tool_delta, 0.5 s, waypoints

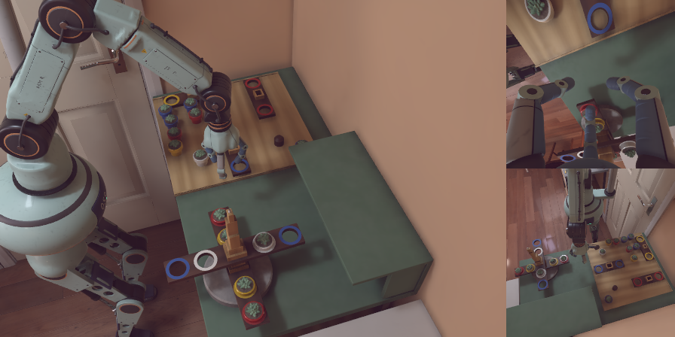R -114 976 851, 0 100 0, 83 0 -56, 55, tips 0 -36 146, 31 18 147, -31 18 147. Base. Camera 1130, -3 76 65, 100 4 0

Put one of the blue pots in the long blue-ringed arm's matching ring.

R605345537500500526501t500500500i500500500m500500500
